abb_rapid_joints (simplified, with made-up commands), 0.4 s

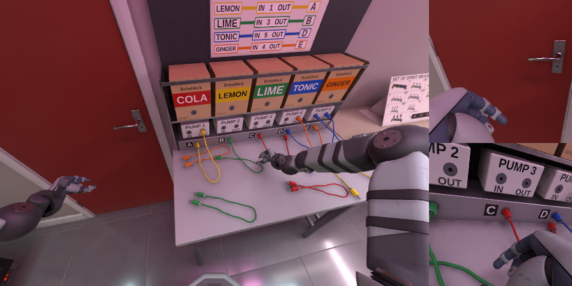R joints 117 27 14 98 -3 23 10, 611 -214 59, 25 49 -83, 90 -44 1, 14, tips 13 21 104, 13 58 105, 5 36 62, -8 34 56. L joints 164 27 -53 139 -35 28 5, 404 412 190, 53 -36 -76, -57 -82 -1, 17, tips 13 -19 104, 13 -60 105, 5 -36 62, -8 -34 55. Torso joints 814. Base. Head 0 45. Camera 136 1 650, 71 0 -71, 0 -100 0
T_ROB_R: MoveAbsJ [117.1,26.7,14.0,97.6,-2.6,23.1,10.4], v10, fine, tool0;
T_ROB_R: g_MoveTo 13.6;
T_ROB_R: Set_thumb [12.6,20.9,104.1];
T_ROB_R: Set_index [12.8,58.1,105.0];
T_ROB_R: Set_middle [4.9,36.1,62.4];
T_ROB_R: Set_ring [-8.3,33.8,55.8];
T_ROB_L: MoveAbsJ [164.4,26.8,-52.5,139.4,-35.0,28.1,4.6], v10, fine, tool0;
T_ROB_L: g_MoveTo 17.1;
T_ROB_L: Set_thumb [12.8,-18.6,104.2];
T_ROB_L: Set_index [12.8,-60.2,104.9];
T_ROB_L: Set_middle [5.4,-36.5,62.4];
T_ROB_L: Set_ring [-8.1,-33.8,55.4];
Set_torso [814.3];
Set_base [0.0,0.0,0.0];
Set_head [0.1,45.0];

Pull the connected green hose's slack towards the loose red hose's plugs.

T_ROB_R: MoveAbsJ [112.8,24.2,16.3,94.5,-1.8,25.0,12.6], v80, fine, tool0;
T_ROB_R: Set_thumb [12.6,21.0,104.1];
T_ROB_R: Set_index [12.7,57.7,105.0];
T_ROB_R: Set_middle [4.9,36.3,62.7];
T_ROB_R: Set_ring [-8.3,33.9,55.4];
T_ROB_L: MoveAbsJ [164.5,26.8,-52.7,139.5,-35.1,28.1,4.4], v10, fine, tool0;
T_ROB_L: g_MoveTo 17.2;
T_ROB_L: Set_thumb [12.8,-18.9,104.0];
T_ROB_L: Set_index [12.8,-60.1,104.9];
T_ROB_L: Set_middle [5.4,-36.5,62.5];
T_ROB_L: Set_ring [-7.9,-33.8,55.1];
Set_base [0.1,-0.1,0.0];
